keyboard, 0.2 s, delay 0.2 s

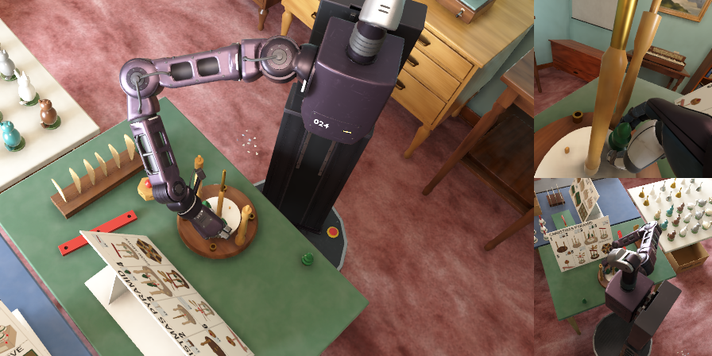R 48 1220 555, 32 91 27, 69 -3 -72, 26, tips 12 20 104, 19 58 105, 6 59 105, -9 36 47, -18 35 43. Base. Camera 1284, 12 86 50, 99 -14 0

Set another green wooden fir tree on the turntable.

> x15 thumb 0 -3 1 index 0 1 0 middle 0 1 0
